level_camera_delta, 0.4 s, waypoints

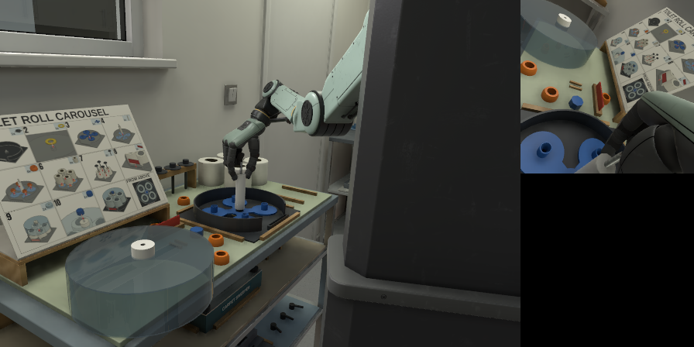R -42 328 1139, 0 100 0, -87 0 -50, 12, tips 18 34 148, 21 77 150, 8 53 87, -13 49 77. Base. Camera 1342, 1 27 96, 100 -5 0

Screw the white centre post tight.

R500501500501559500488t503518494i502484494m500500494r500500495 B500500500
